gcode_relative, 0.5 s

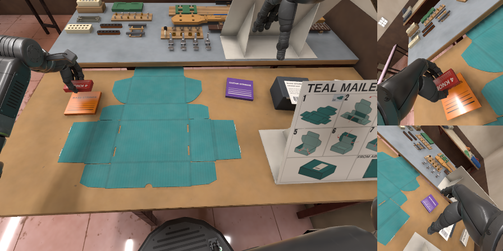R 465 -290 1086, 0 0 -100, 100 0 0, 96, tips 15 -12 123, 21 106 124, 4 106 125, -13 107 122, -28 104 102. L 680 259 855, -1 0 -100, -99 16 1, 40, tips 15 -17 124, 21 -72 126, 4 -72 125, -12 -72 122, -27 -69 110. Base. Head -12 50. Camera 111 -17 1316, 55 -14 -82, -21 -98 2

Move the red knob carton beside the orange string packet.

T1 G91 G1 X0.3 Y0.1 Z-0.1
T2 G91 G1 X-1.0 Y1.3 Z-26.0 A0.0 B0.0 C0.3 S25.2
T2 M100 (thumb) 1.0 0.2 -0.1
T2 M100 (ring) -0.3 -1.0 -0.3
